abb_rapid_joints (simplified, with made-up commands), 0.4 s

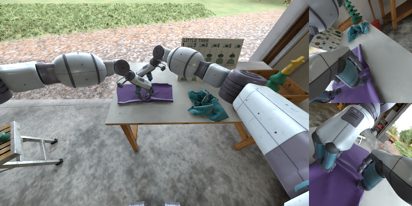R joints 101 18 -80 64 105 -64 -60, 823 74 21, 1 2 -100, -10 99 2, 21, tips 21 32 154, 30 76 155, 6 72 155. L joints 111 43 -100 98 105 -44 -41, 701 63 21, 1 0 -100, -10 99 0, 24, tips 21 -30 154, 29 -75 155, 6 -73 155. Torso joints 418. Base. Head 0 52. Camera 216 0 564, 62 0 -78, 0 -100 0
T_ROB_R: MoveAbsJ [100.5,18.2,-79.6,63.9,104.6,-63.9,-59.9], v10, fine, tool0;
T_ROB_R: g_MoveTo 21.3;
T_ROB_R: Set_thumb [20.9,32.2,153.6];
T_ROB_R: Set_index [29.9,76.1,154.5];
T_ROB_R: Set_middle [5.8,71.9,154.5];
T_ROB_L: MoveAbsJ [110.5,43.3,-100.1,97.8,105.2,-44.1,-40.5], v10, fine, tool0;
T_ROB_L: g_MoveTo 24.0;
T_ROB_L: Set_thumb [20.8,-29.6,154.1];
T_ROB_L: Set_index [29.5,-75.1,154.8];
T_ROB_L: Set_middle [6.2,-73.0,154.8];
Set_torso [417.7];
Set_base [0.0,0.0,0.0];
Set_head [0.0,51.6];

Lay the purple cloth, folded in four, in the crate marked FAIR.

T_ROB_R: MoveAbsJ [100.2,18.0,-79.4,63.3,104.9,-63.8,-60.5], v10, fine, tool0;
T_ROB_R: g_MoveTo 3.9;
T_ROB_R: Set_thumb [20.9,42.6,153.0];
T_ROB_R: Set_index [29.9,67.8,154.8];
T_ROB_R: Set_middle [5.8,63.7,154.6];
T_ROB_L: MoveAbsJ [109.7,43.2,-99.9,97.3,105.8,-43.6,-41.7], v20, fine, tool0;
T_ROB_L: g_MoveTo 3.1;
T_ROB_L: Set_thumb [20.9,-41.6,153.3];
T_ROB_L: Set_index [29.4,-65.3,154.5];
T_ROB_L: Set_middle [6.1,-63.5,154.5];
Set_base [-0.1,-0.1,0.0];
